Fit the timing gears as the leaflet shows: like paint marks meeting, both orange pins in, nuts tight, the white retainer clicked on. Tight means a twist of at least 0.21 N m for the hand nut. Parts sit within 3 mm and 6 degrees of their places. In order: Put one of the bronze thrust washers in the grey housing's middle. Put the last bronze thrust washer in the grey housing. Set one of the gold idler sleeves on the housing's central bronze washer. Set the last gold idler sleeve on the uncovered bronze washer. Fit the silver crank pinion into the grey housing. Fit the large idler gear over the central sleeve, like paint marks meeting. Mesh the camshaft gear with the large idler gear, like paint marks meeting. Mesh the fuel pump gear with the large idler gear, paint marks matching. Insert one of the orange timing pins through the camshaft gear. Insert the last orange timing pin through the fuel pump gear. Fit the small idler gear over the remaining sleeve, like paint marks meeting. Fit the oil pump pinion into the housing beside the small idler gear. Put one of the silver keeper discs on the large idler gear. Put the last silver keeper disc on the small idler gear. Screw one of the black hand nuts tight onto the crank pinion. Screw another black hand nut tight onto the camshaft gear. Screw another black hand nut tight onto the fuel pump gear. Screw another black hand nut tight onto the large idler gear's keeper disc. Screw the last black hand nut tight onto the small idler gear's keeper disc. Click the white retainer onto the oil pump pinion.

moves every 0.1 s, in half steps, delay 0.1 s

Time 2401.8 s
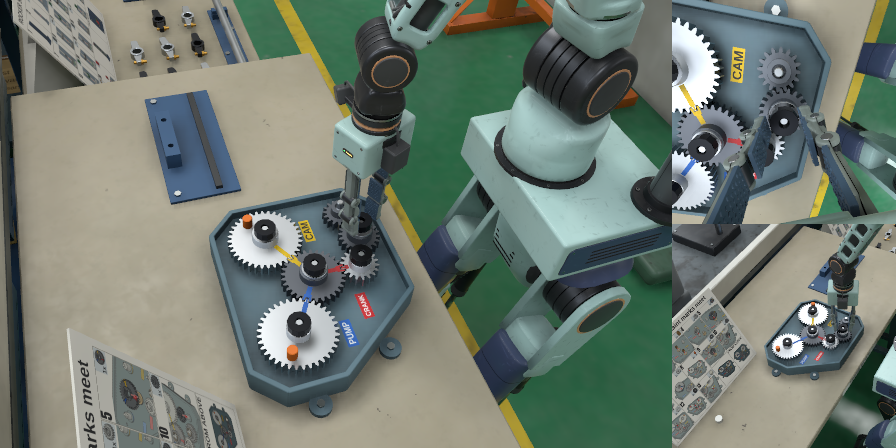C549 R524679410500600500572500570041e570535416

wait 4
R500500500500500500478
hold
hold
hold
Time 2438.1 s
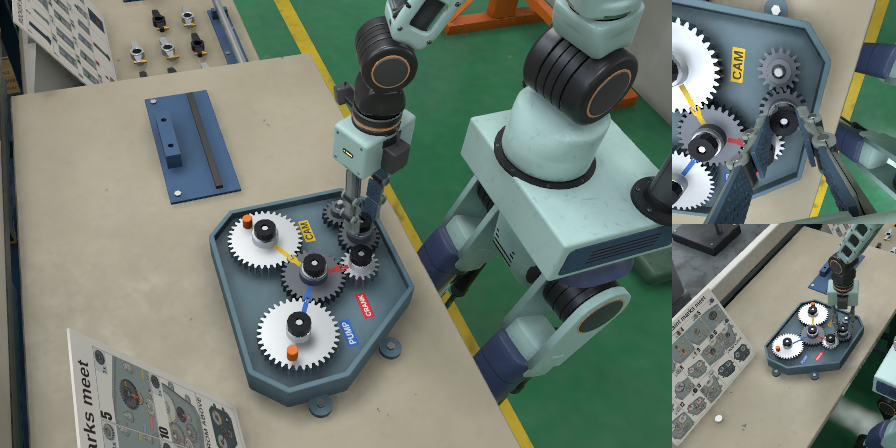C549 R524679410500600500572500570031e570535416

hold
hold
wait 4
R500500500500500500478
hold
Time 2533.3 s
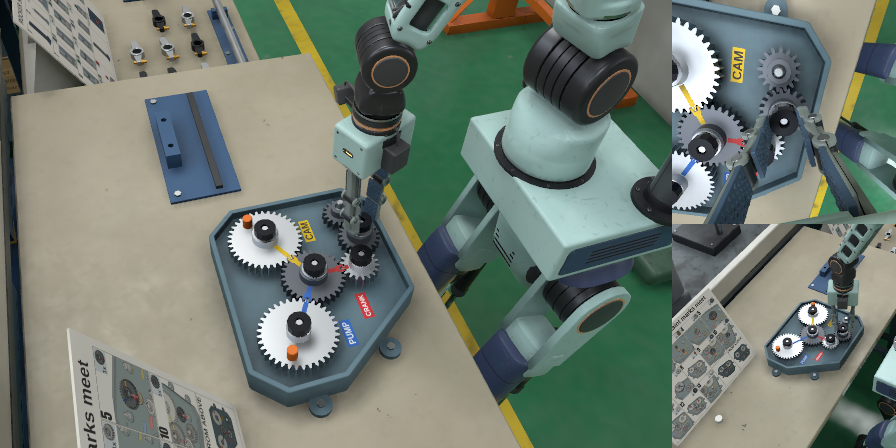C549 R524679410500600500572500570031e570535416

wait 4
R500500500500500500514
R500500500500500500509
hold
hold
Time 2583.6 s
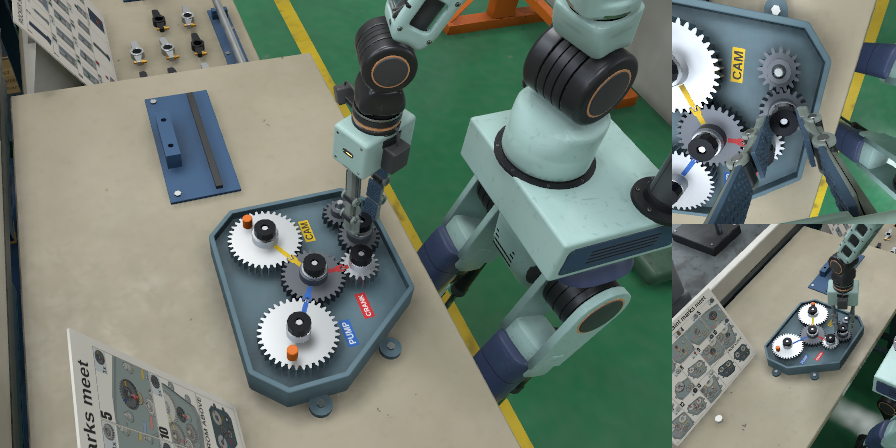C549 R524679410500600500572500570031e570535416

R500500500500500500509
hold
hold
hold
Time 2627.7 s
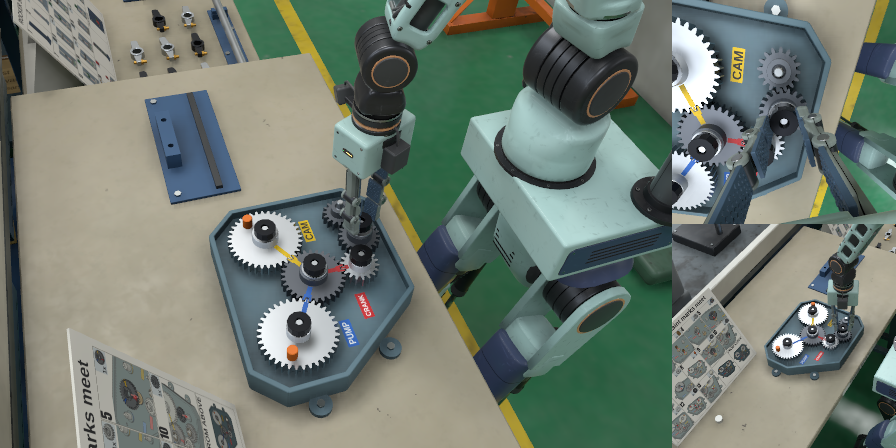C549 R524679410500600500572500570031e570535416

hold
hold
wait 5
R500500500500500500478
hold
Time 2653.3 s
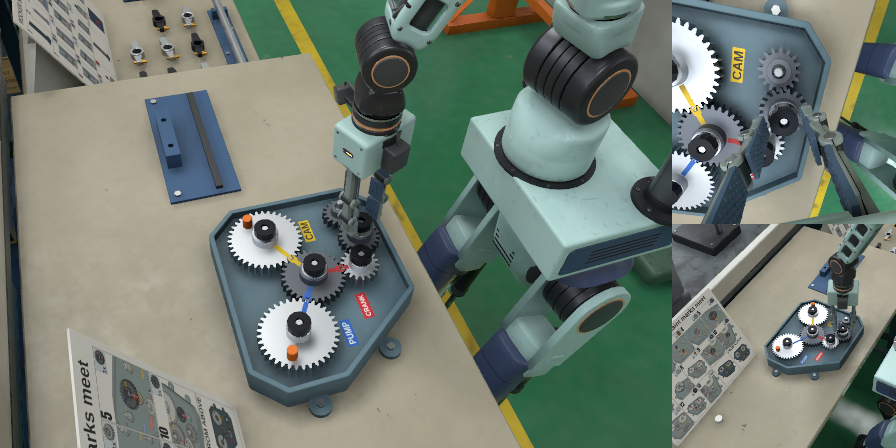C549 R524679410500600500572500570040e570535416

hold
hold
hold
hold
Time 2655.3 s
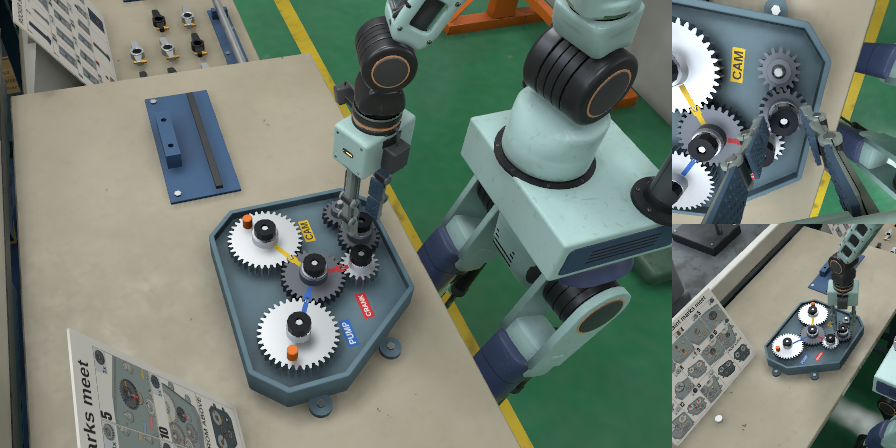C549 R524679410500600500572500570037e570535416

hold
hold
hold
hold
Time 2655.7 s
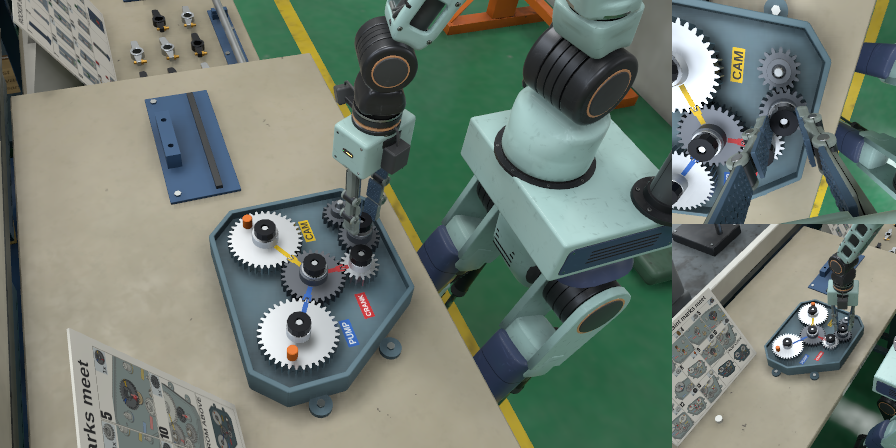C549 R524679410500600500572500570031e570535416

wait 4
R500500500500500500515
R500500500500500500509
hold
hold
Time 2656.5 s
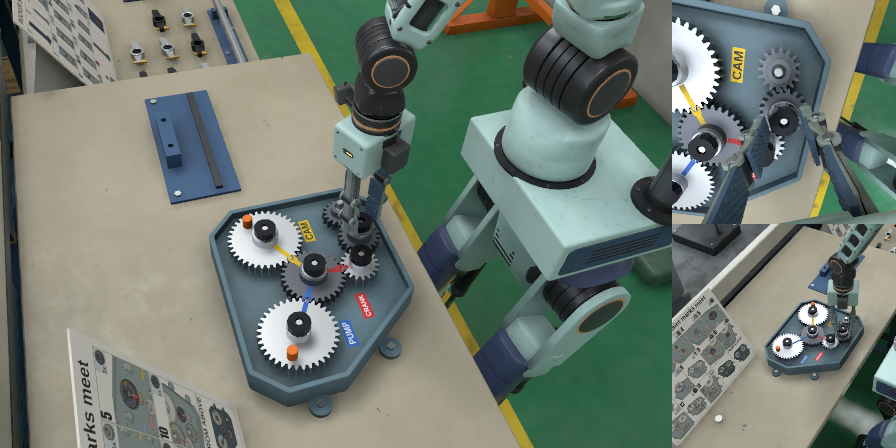C549 R524679410500600500572500570041e570535416

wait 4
R500500500500500500478
hold
hold
hold
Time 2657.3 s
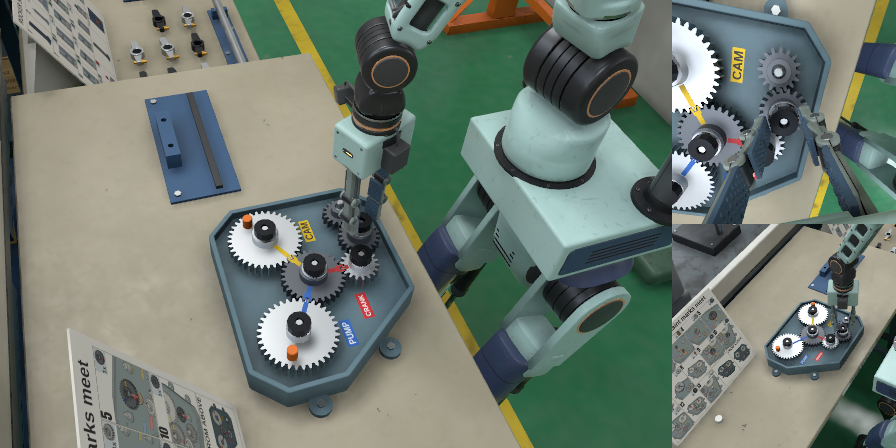C549 R524679410500600500572500570033e570535416

hold
hold
hold
hold
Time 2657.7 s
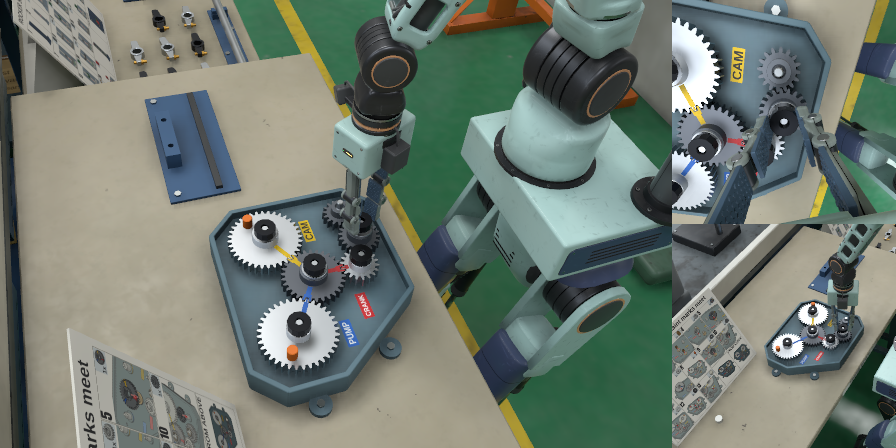C549 R524679410500600500572500570031e570535416

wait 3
R500500500500500500514
R500500500500500500509
hold
hold
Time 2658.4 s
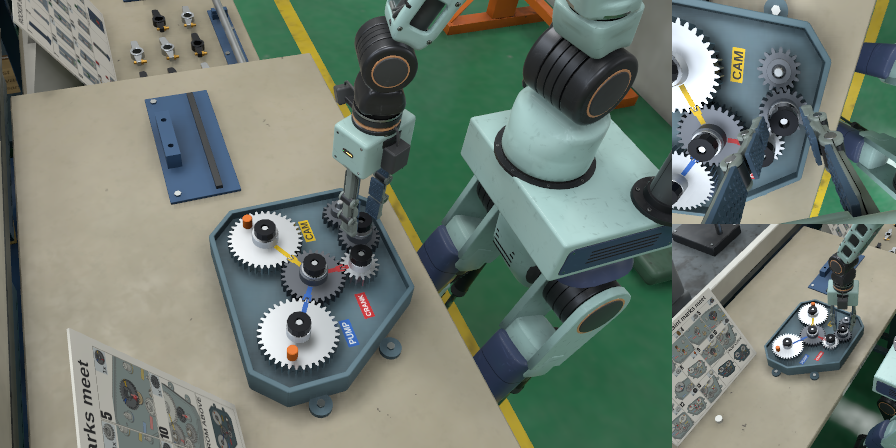C549 R524679410500600500572500570040e570535416

hold
hold
hold
hold
R500500500500500500478
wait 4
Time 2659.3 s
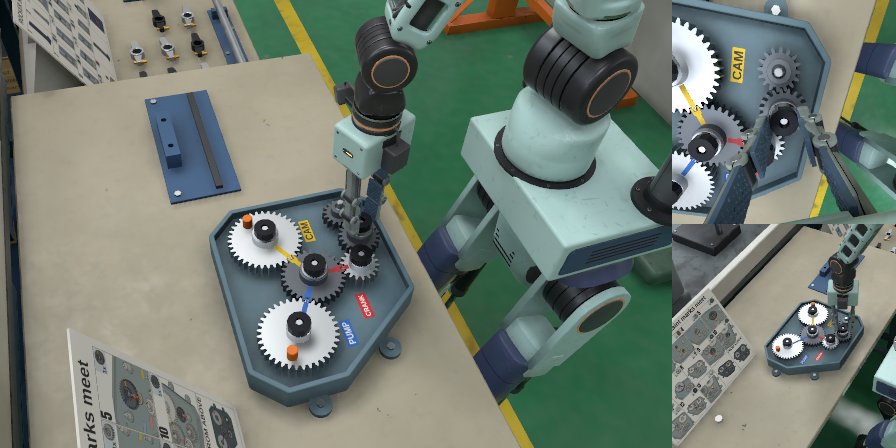C549 R524679410500600500572500570032e570535416

hold
hold
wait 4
R500500500500500500515
R500500500500500500509
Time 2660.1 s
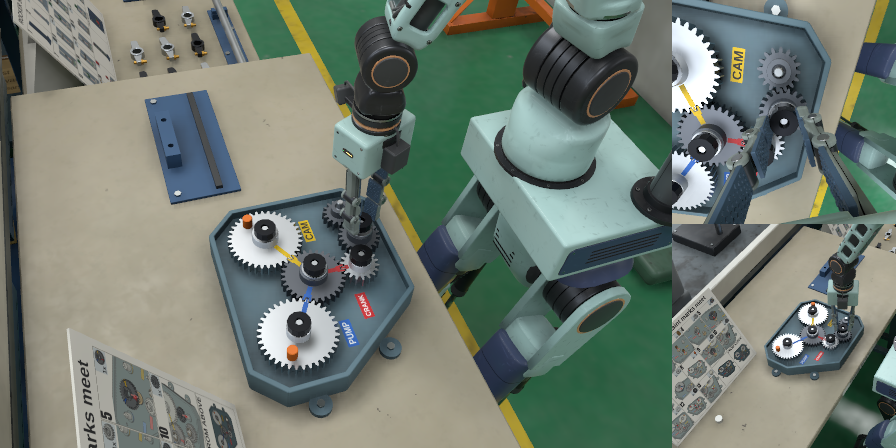C549 R524679410500600500572500570031e570535416

hold
hold
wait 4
R500500500500500500478
hold
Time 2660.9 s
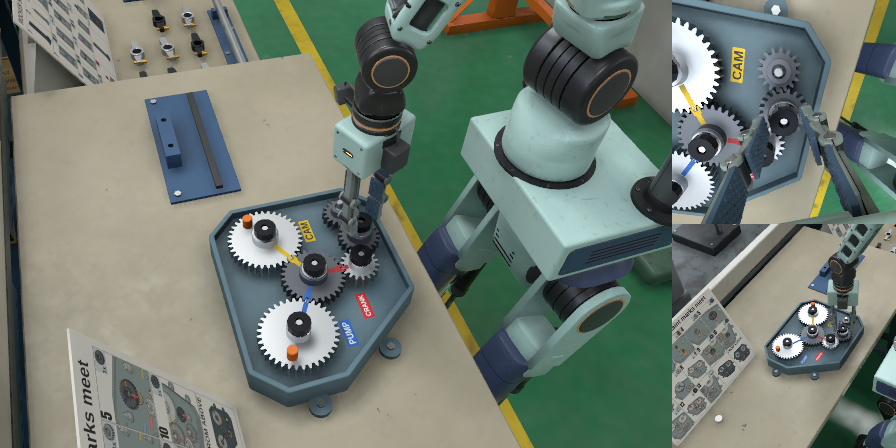C549 R524679410500600500572500570041e570535416

hold
hold
hold
hold
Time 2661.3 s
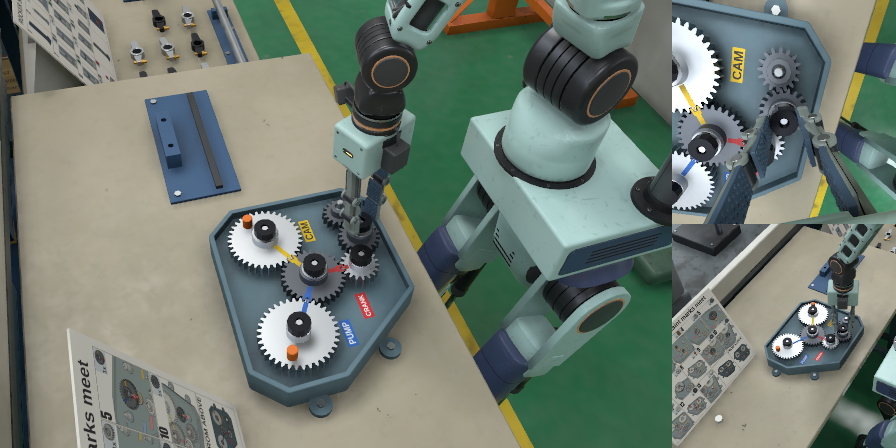C549 R524679410500600500572500570032e570535416

hold
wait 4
R500500500500500500515
R500500500500500500509
hold
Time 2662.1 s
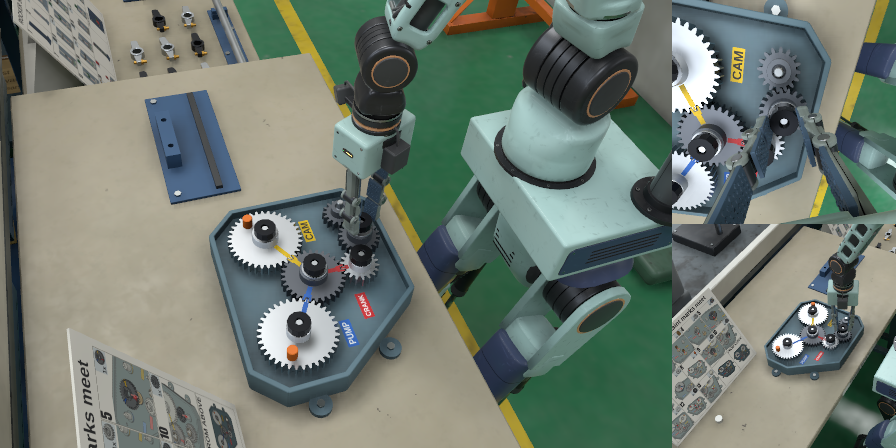C549 R524679410500600500572500570035e570535416

hold
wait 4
R500500500500500500478
hold
hold
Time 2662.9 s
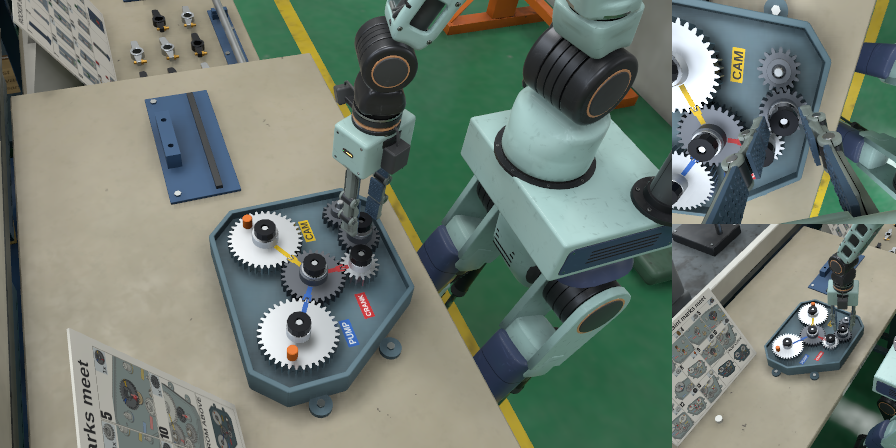C549 R524679410500600500572500570035e570535416

hold
hold
hold
hold
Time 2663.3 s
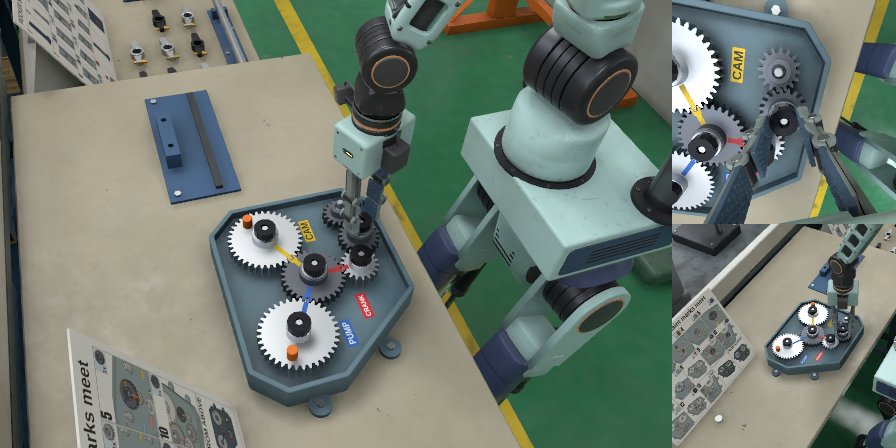C549 R524679410500600500572500570031e570535416

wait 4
R500500500500500500514
R500500500500500500509
hold
hold
hold
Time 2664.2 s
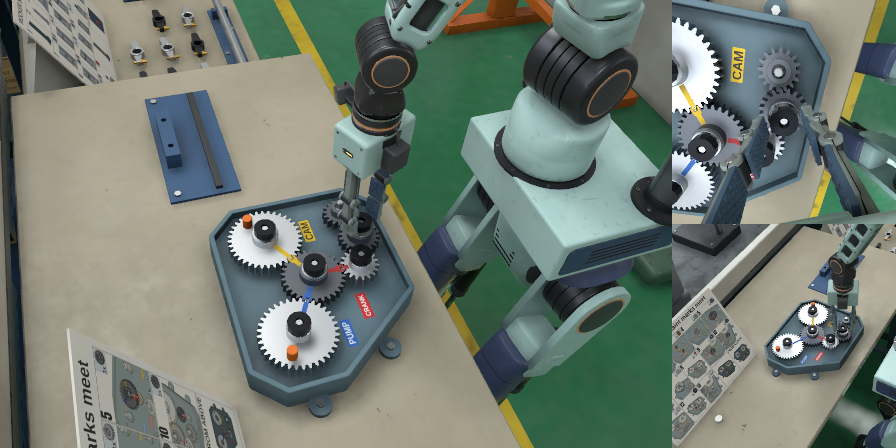C549 R524679410500600500572500570041e570535416

hold
hold
hold
R500500500500500500478
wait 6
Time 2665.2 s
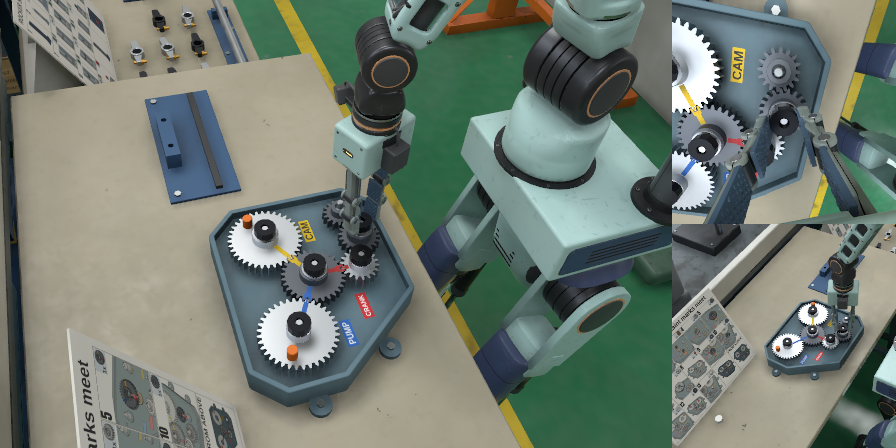C549 R524679410500600500572500570032e570535416

hold
hold
hold
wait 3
R500500500500500500514
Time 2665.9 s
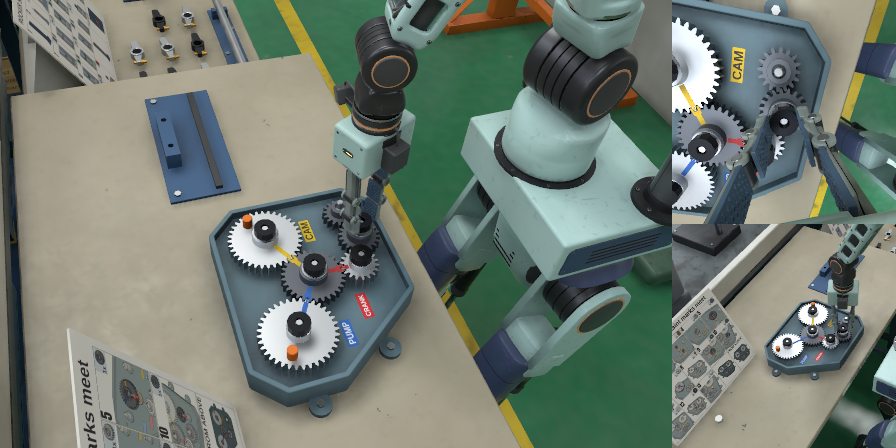C549 R524679410500600500572500570031e570535416

R500500500500500500509
hold
hold
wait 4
R500500500500500500478
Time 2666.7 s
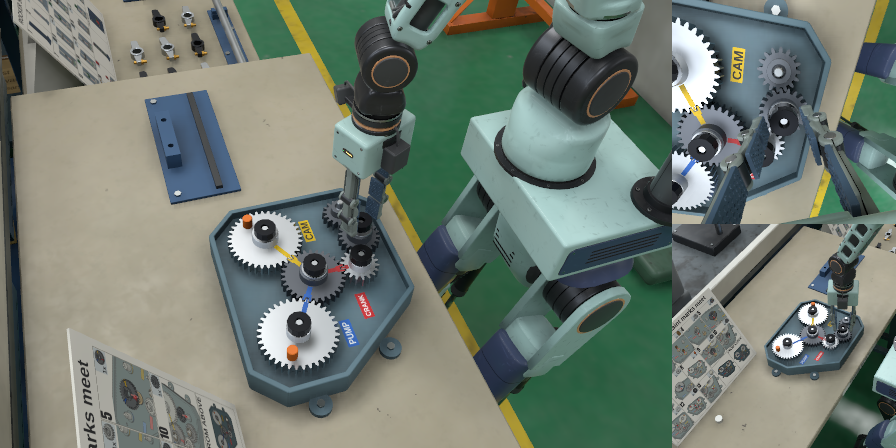C549 R524679410500600500572500570041e570535416

hold
hold
hold
hold
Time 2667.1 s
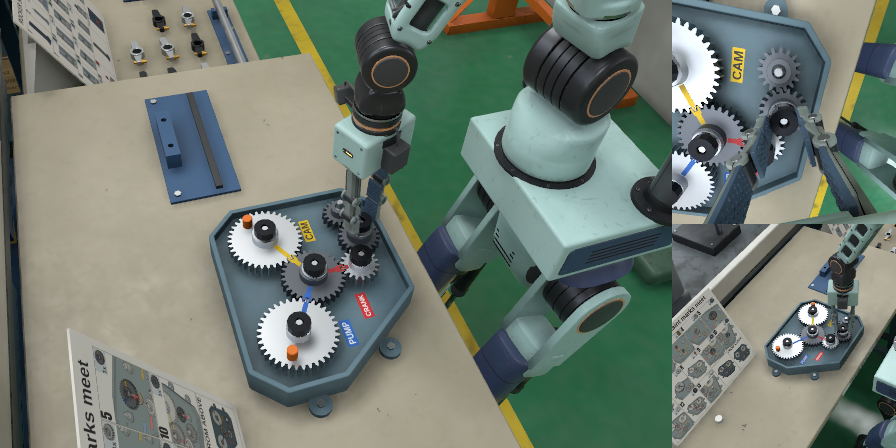C549 R524679410500600500572500570032e570535416

hold
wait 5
R500500500500500500515
R500500500500500500509
hold
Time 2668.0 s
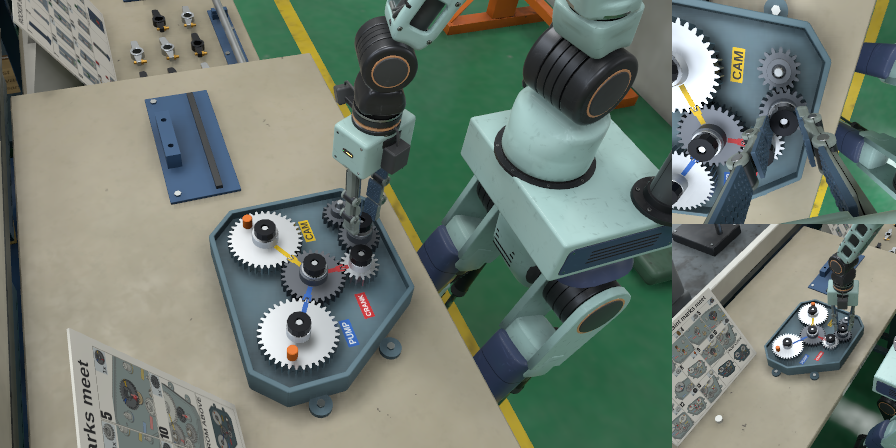C549 R524679410500600500572500570032e570535416

hold
hold
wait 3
R500500500500500500478
hold
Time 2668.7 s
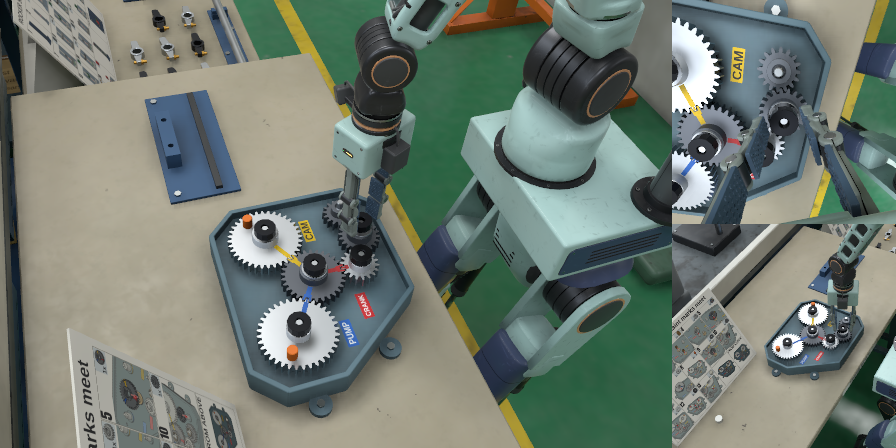C549 R524679410500600500572500570040e570535416

hold
hold
hold
hold
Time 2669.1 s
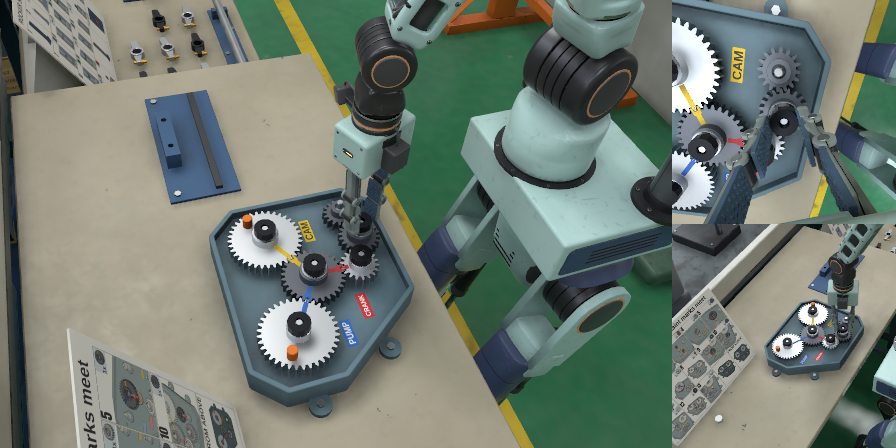C549 R524679410500600500572500570032e570535416

hold
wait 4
R500500500500500500514
R500500500500500500509
hold
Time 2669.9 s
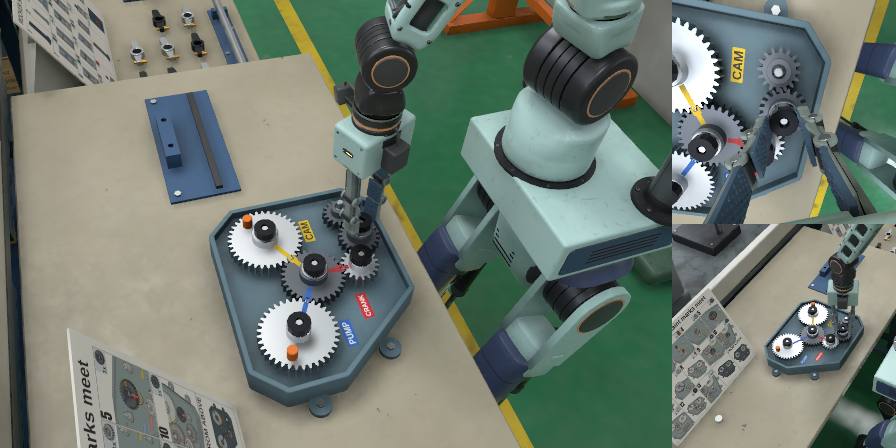C549 R524679410500600500572500570037e570535416

hold
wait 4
R500500500500500500478
hold
hold
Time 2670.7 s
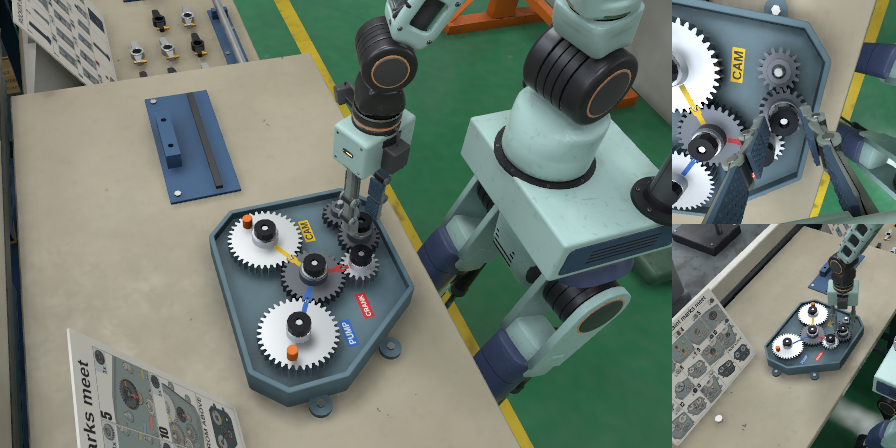C549 R524679410500600500572500570034e570535416

hold
hold
hold
hold
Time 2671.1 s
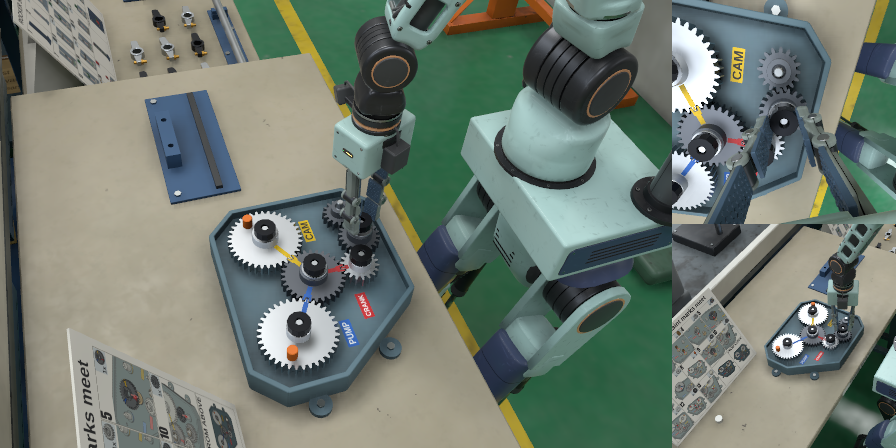C549 R524679410500600500572500570031e570535416

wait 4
R500500500500500500515
R500500500500500500509
hold
hold
hold
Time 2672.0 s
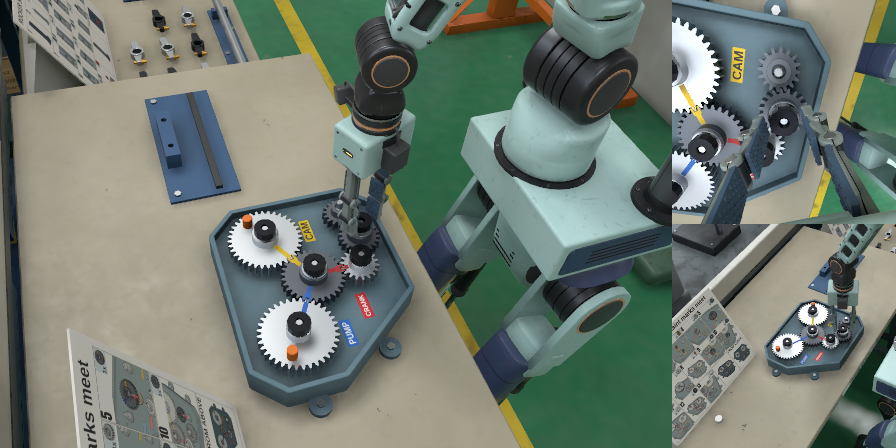C549 R524679410500600500572500570041e570535416

hold
hold
hold
R500500500500500500478
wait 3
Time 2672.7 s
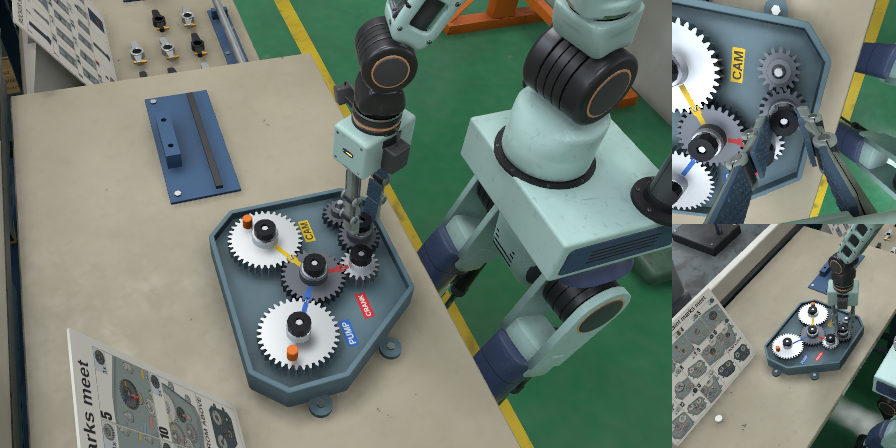C549 R524679410500600500572500570032e570535416

hold
hold
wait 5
R500500500500500500515
R500500500500500500509
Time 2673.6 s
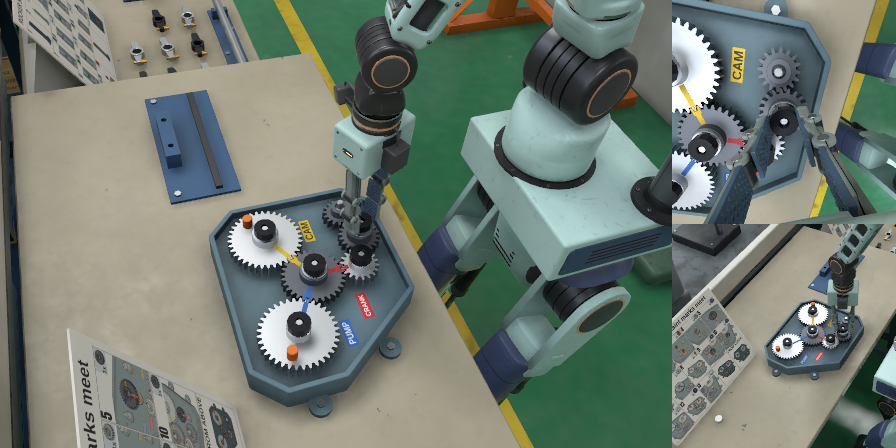C549 R524679410500600500572500570031e570535416

hold
hold
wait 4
R500500500500500500478
hold
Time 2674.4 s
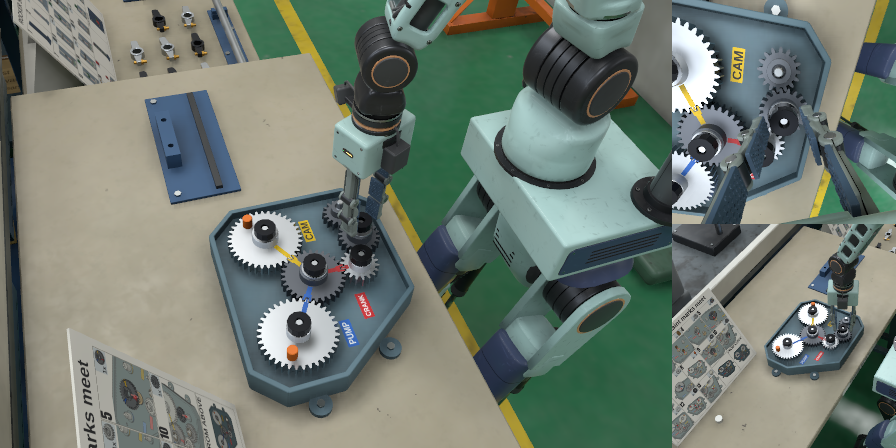C549 R524679410500600500572500570041e570535416

hold
hold
hold
hold
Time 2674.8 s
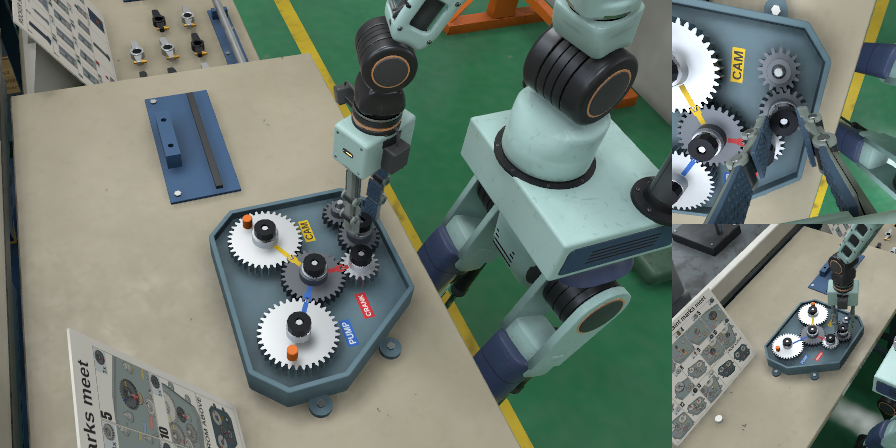C549 R524679410500600500572500570032e570535416

hold
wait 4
R500500500500500500515
R500500500500500500509
hold
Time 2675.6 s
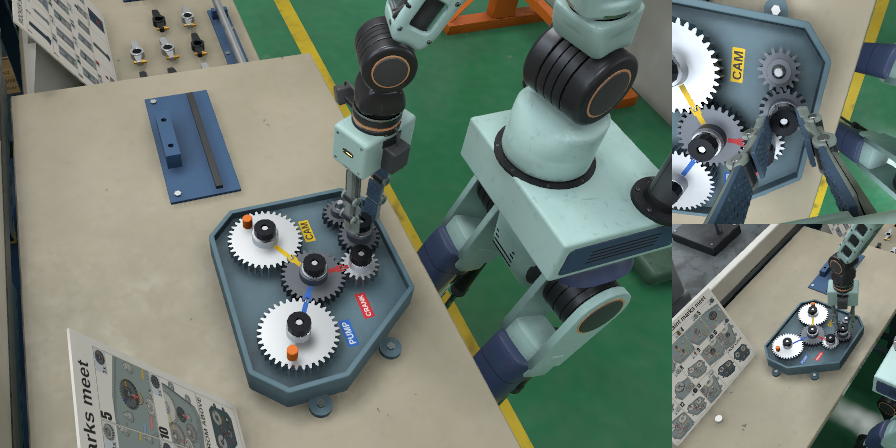C549 R524679410500600500572500570035e570535416

hold
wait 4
R500500500500500500478
hold
hold
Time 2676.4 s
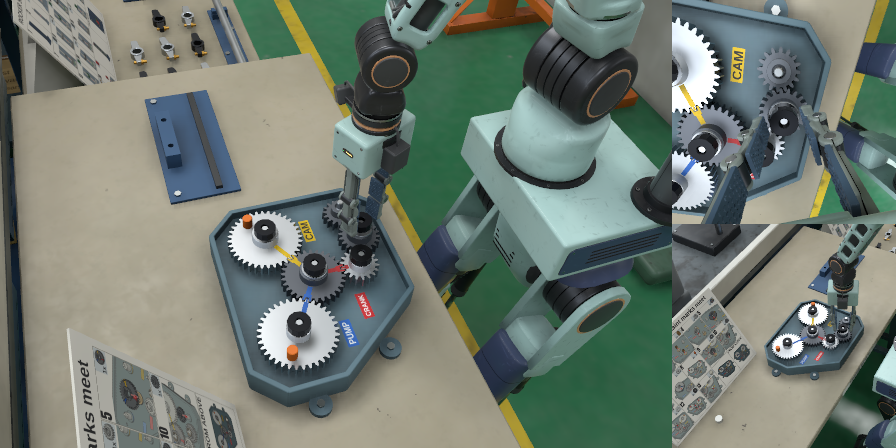C549 R524679410500600500572500570039e570535416

hold
hold
hold
hold
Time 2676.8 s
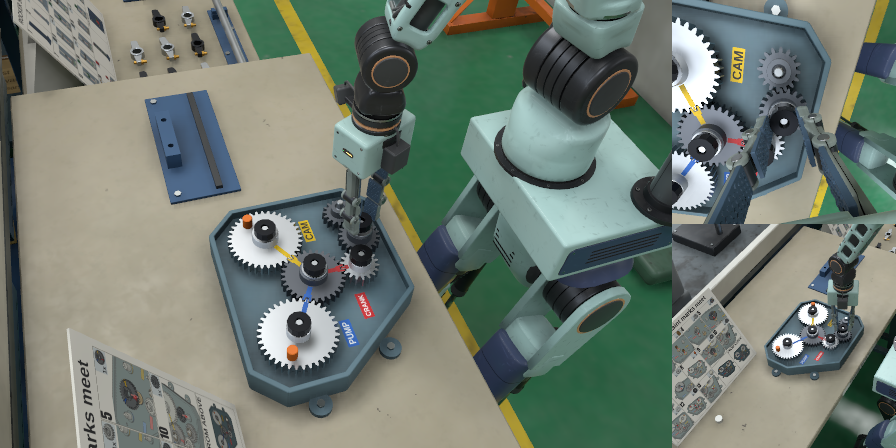C549 R524679410500600500572500570031e570535416

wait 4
R500500500500500500514
R500500500500500500509
hold
hold
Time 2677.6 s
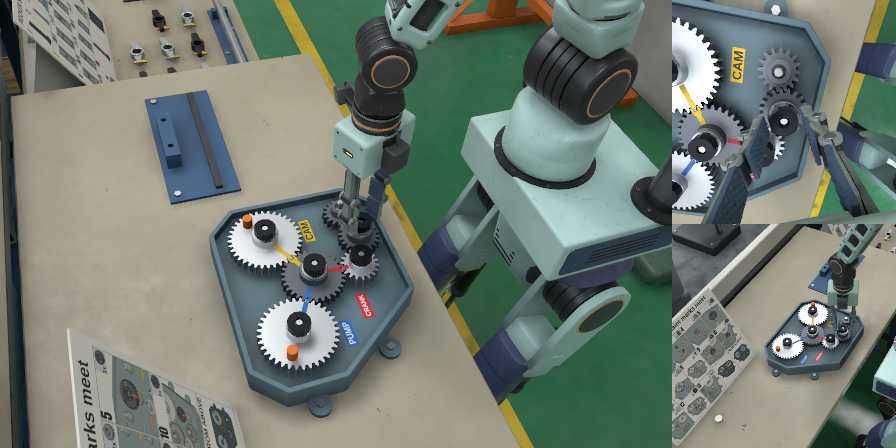C549 R524679410500600500572500570040e570535416

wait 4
R500500500500500500478
hold
hold
hold
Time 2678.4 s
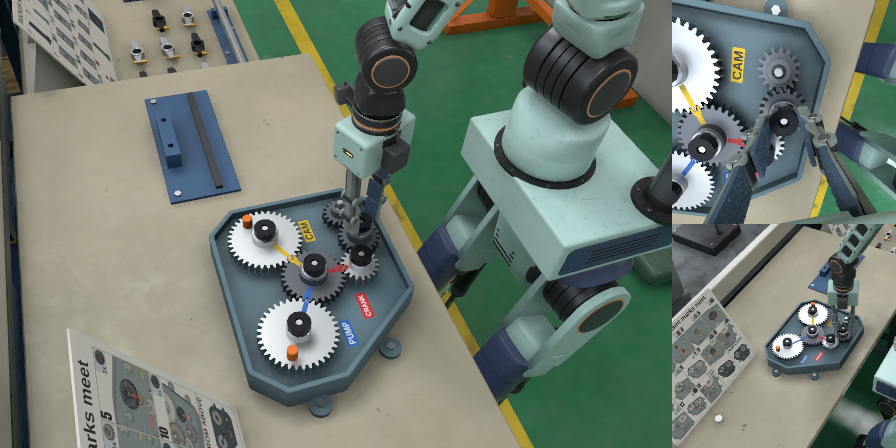C549 R524679410500600500572500570032e570535416

hold
hold
hold
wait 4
R500500500500500500515
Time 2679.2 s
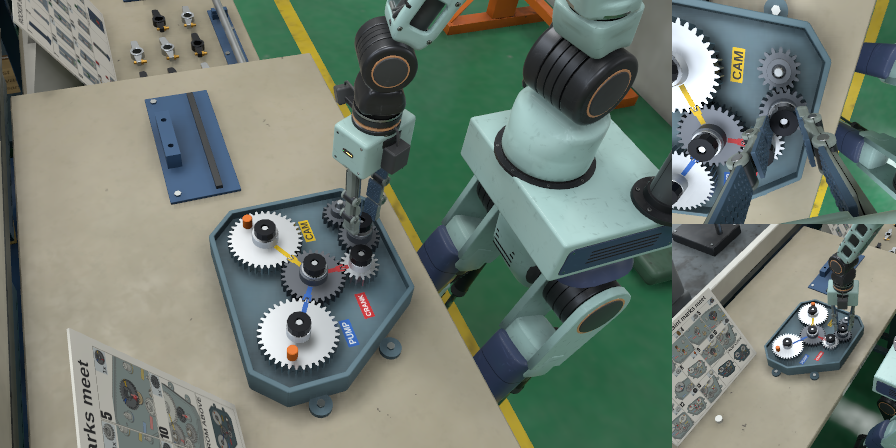C549 R524679410500600500572500570031e570535416

R500500500500500500509
hold
hold
hold
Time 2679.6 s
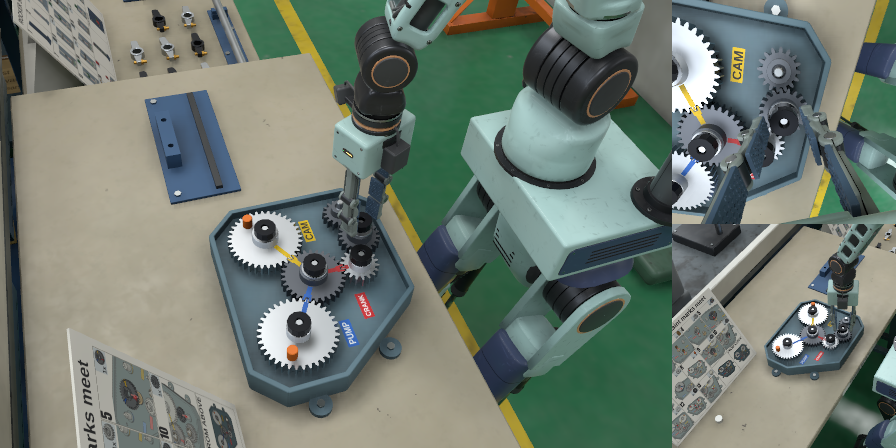C549 R524679410500600500572500570041e570535416

hold
hold
hold
R500500500500500500478
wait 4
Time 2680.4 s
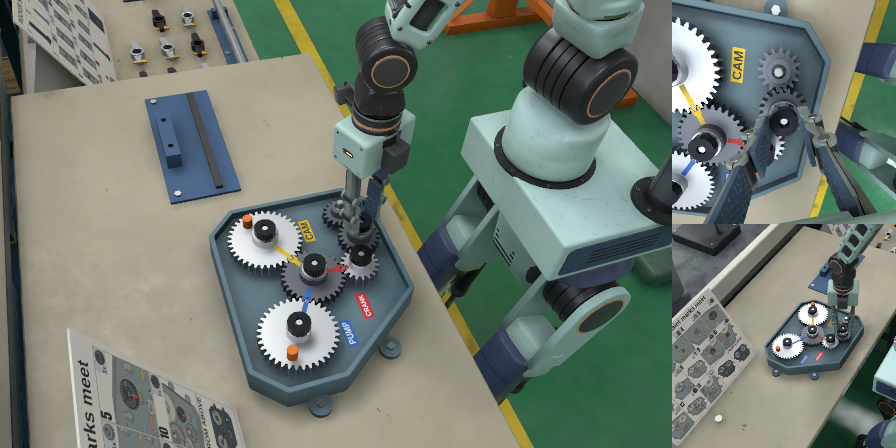C549 R524679410500600500572500570032e570535416

hold
hold
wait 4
R500500500500500500514
R500500500500500500509
